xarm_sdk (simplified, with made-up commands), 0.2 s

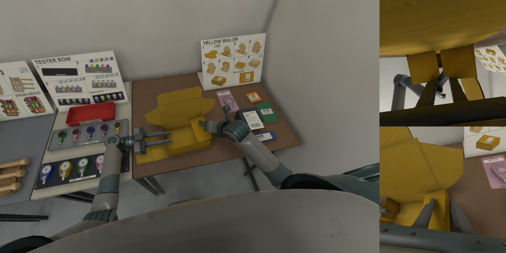R 535 -187 88, 67 23 -70, -2 -94 -34, 46. L 496 13 79, -1 -100 -8, 100 -1 1, 32. Base. Head -12 58. Camera 118 -15 764, 52 -11 -85, -21 -98 0
right.set_servo_cartesian([535.0, -186.9, 88.2, -154.4, -39.0, -18.2])
right.set_gripper_position(303)
left.set_servo_cartesian([496.1, 13.0, 79.4, 173.8, 85.4, 83.2])
left.set_gripper_position(212)
base.move(0.0, 0.0, 0.0)
head.move(-12.0, 58.0)

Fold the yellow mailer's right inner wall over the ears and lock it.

right.set_servo_cartesian([538.5, -173.5, 83.5, -168.4, -47.1, -10.3])
right.set_gripper_position(302)
left.set_servo_cartesian([494.5, 14.2, 69.3, 179.5, 85.1, 88.6])
left.set_gripper_position(226)
